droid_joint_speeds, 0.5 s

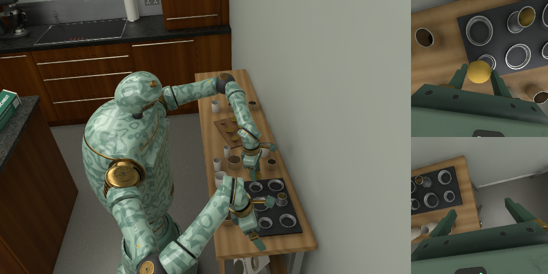R joints 80 62 -55 117 114 -115 -103, 502 -296 184, 38 7 -92, 18 -98 0, 110. L joints 109 20 -109 97 -113 83 37, 508 57 80, 15 -4 -99, -27 -96 0, 53. Torso joints 310. Base. Camera 453 -898 1028, -12 78 -62, 99 10 -6

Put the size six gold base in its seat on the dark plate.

[0.00, 0.00, 0.00, 0.00, 0.00, 0.00, 0.00, 0.00, -0.08, -0.55, 0.08, -0.53, 0.07, 0.04, -0.12, 0.61, 0.000, 0.000, 0.000, 0.000]
